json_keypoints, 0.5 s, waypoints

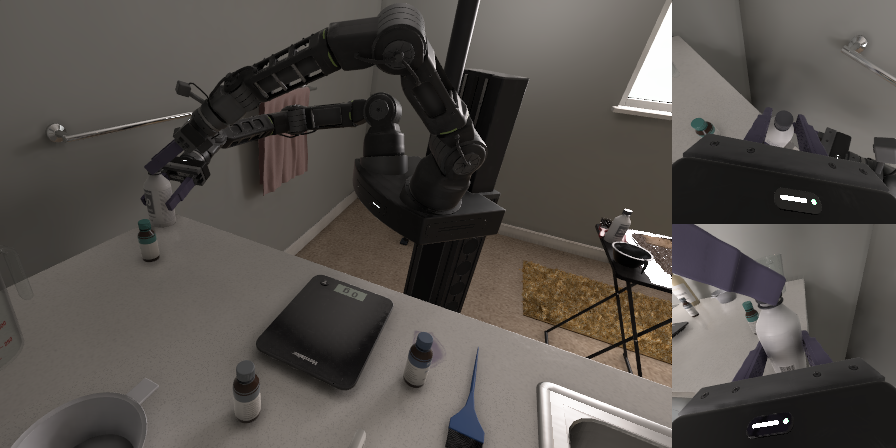R 740 11 59, 52 78 -34, 83 -56 0, 56. L 732 10 155, 75 -16 -64, -20 -98 0, 41. Camera 629 865 456, -33 -81 -48, -94 34 8
{"right": {"points": [677.3, -83.0, 100.5, 708.4, 31.8, 59.5, 771.3, -10.1, 59.4]}, "left": {"points": [642.2, 28.2, 231.8, 726.2, -20.6, 155.0, 738.5, 39.6, 154.7]}}

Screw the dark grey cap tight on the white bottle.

{"right": {"points": [677.4, -83.4, 100.9, 712.6, 28.5, 59.5, 767.4, -8.2, 59.3]}, "left": {"points": [654.6, -38.6, 231.5, 749.8, -19.4, 154.7, 719.2, 33.8, 154.6]}}
